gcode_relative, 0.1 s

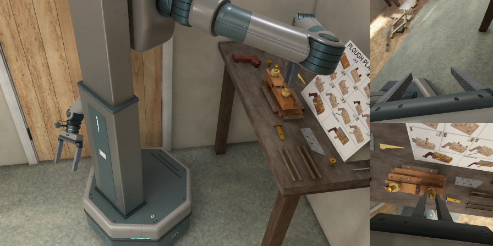R 436 -460 949, 0 0 -100, -57 -82 0, 28. L -256 251 392, -56 -31 -77, -17 95 -26, 128. Base. Camera -753 -1030 1845, 53 51 -67, 71 -70 3

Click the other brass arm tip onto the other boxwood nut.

G4 P0
